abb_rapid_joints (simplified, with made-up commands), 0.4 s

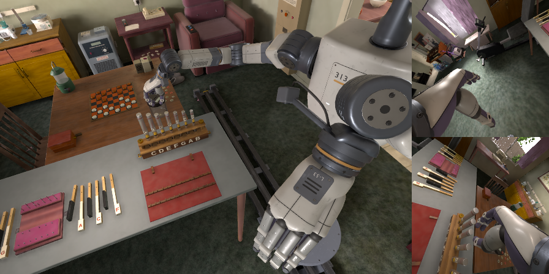R joints -28 60 44 98 45 -73 30, 392 -682 1130, -2 -3 -100, 73 -69 0, 20, tips 15 29 124, 23 64 125, 6 64 125, -10 41 66, -21 39 60. L joints 105 30 -72 97 72 -98 63, 572 88 1416, 0 0 -100, -100 0 0, 96, tips 15 12 123, 21 -106 124, 4 -106 125, -13 -107 122, -28 -104 102. Torso joints 898. Base. Camera 748 147 1816, -40 -55 -74, -74 67 -10
T_ROB_R: MoveAbsJ [-27.5,60.1,43.7,97.9,44.9,-73.2,29.8], v10, fine, tool0;
T_ROB_R: g_MoveTo 20.1;
T_ROB_R: Set_thumb [14.8,28.9,124.1];
T_ROB_R: Set_index [23.4,63.9,125.4];
T_ROB_R: Set_middle [6.1,64.2,124.9];
T_ROB_R: Set_ring [-9.7,40.5,65.8];
T_ROB_R: Set_little [-20.9,39.4,59.8];
T_ROB_L: MoveAbsJ [104.9,29.7,-72.2,97.0,71.6,-98.3,63.0], v10, fine, tool0;
T_ROB_L: g_MoveTo 96.0;
T_ROB_L: Set_thumb [15.1,12.0,123.1];
T_ROB_L: Set_index [21.1,-105.7,124.2];
T_ROB_L: Set_middle [4.0,-106.2,125.3];
T_ROB_L: Set_ring [-12.5,-106.9,121.5];
T_ROB_L: Set_little [-28.1,-104.4,102.2];
Set_torso [897.9];
Set_base [0.0,0.0,0.0];

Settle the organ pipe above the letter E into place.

T_ROB_R: MoveAbsJ [-25.9,61.0,42.8,95.2,46.8,-72.4,29.5], v30, fine, tool0;
T_ROB_R: g_MoveTo 19.9;
T_ROB_R: Set_thumb [14.9,28.8,124.0];
T_ROB_R: Set_index [23.4,64.0,125.4];
T_ROB_R: Set_middle [6.1,63.7,124.8];
T_ROB_R: Set_ring [-9.7,40.6,65.2];
T_ROB_R: Set_little [-20.7,39.4,59.9];
T_ROB_L: MoveAbsJ [104.9,29.7,-72.2,96.9,71.6,-98.3,62.9], v10, fine, tool0;
